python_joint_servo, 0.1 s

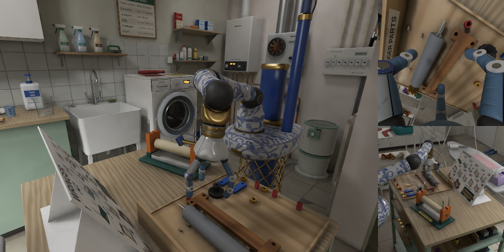R joints 10 71 76 64 -72 83 -122, 640 207 116, 11 -2 -99, -99 11 -11, 96, tips 0 -56 147, 49 28 147, -48 28 147. Torso joints 568. Base. Camera 1005 517 444, -66 -69 -30, -72 69 1
arm.servo_j([0.169, 1.232, 1.321, 1.116, -1.257, 1.450, -2.133])
arm.gripper.move(0.096)
arm.move_thumb(0.000, -0.056, 0.147)
arm.move_index(0.049, 0.028, 0.147)
arm.move_middle(-0.048, 0.028, 0.147)
torso.move(0.568)
base.move(0.000, 0.000, 0.000)

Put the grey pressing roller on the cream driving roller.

arm.servo_j([0.034, 1.297, 1.290, 0.962, -1.296, 1.434, -2.171])
